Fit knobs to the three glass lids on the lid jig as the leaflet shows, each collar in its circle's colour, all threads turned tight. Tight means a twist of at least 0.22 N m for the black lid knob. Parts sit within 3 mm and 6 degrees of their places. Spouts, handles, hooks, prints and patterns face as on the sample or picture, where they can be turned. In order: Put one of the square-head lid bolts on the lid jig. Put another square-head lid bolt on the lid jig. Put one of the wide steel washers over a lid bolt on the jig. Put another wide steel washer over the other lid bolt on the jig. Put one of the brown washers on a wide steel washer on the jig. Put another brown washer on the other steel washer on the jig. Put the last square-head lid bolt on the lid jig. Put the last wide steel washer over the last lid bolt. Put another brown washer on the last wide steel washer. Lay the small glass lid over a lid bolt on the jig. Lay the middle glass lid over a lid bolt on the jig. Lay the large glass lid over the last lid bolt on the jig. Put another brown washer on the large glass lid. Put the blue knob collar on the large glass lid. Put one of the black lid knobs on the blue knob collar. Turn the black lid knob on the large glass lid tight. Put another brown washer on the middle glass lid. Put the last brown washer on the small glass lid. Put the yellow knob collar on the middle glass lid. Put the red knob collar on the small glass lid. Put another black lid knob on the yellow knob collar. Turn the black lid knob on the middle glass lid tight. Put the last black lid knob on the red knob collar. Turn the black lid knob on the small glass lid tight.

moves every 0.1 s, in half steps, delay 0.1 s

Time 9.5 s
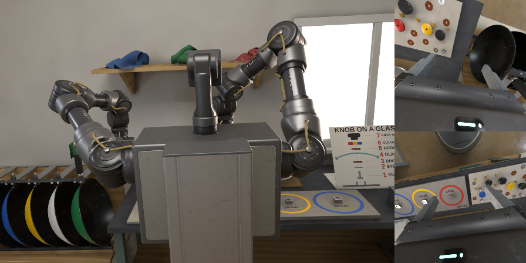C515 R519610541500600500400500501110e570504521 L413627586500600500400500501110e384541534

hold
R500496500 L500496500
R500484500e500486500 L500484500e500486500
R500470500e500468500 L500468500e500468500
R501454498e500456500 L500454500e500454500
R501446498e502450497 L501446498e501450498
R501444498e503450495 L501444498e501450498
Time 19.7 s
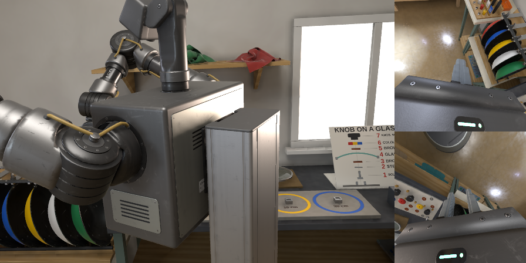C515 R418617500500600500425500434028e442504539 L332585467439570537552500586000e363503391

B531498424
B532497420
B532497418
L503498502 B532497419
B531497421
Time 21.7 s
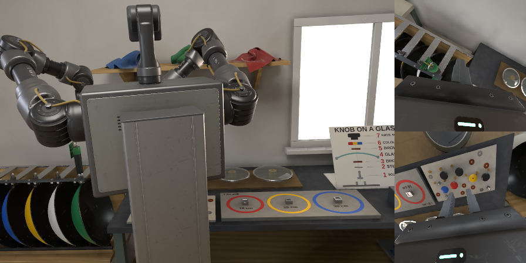C515 R465617568499600500400499506028e509504578 L380585605483570569597500524000e349503529

hold
hold
hold
R509510505500506500500 B500500500
R517524515500512500500e521530519
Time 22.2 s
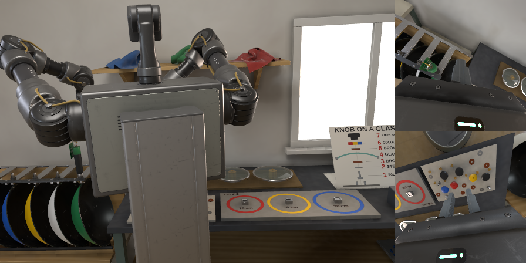C515 R465617569499600500400499506028e509504578 L381585606483571569597500524000e349503529

R527542525500518500500e534554532
R536554533500524500500e541566536
R547570542500530500500e554586539
R554580546500536500500e568602538
R558588551500540500500e578612533
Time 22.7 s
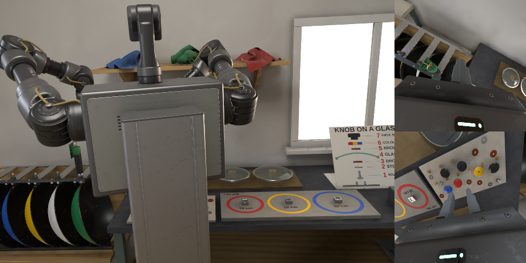C515 R472628575499600500403500523028e517517585 L381585606483571569597500524000e349503529

R560588552500540500500e582612523
R560588552500540500500e572602512
R558586551503538499500e555578505
R552576545503536499500e547568500
R542562539502530501500e547564495
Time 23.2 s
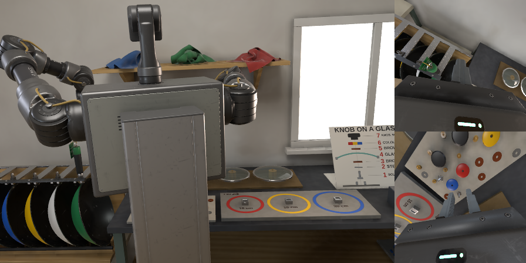C515 R488652589500600500417500556028e537545590 L381585606483571569597500524000e349503529

R530548527500522500500e534554494
R523532521500514500500
R513518510500508500500
hold
R497500501
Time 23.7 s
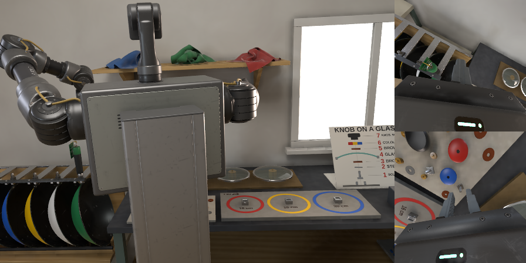C515 R494661594500600499427500568028e542553589 L381585606483571569597500524000e349503530

hold
hold
hold
R502512501
R502524501
R503532499501500498500
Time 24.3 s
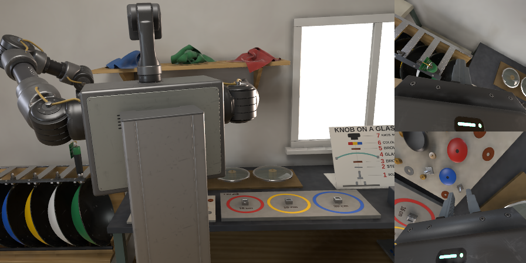C515 R494662594499600500427500568028e542554589 L381585606483571569597500524000e349503530

R502528501
R501522498
R500516500
hold
hold
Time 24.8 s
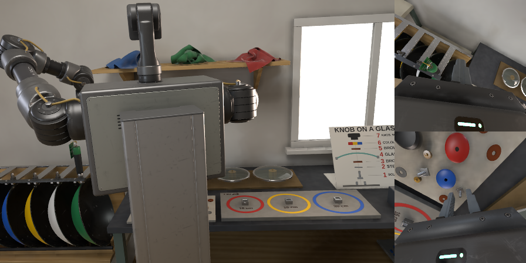C515 R494668595500600500427500568028e540559589 L381585606483571569597500524000e349503530

hold
R500500500500500500472
hold
hold
hold
hold
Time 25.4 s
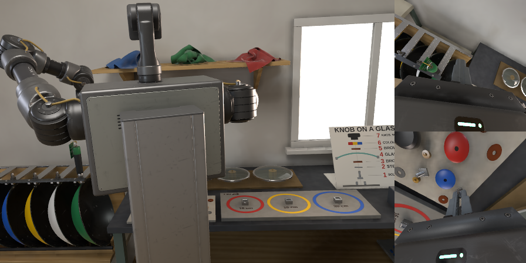C515 R494668595500600500427500568005e540559589 L381585606483571569597500524000e349503530

hold
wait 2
R500490500
R501478498
R500462500
R503454499
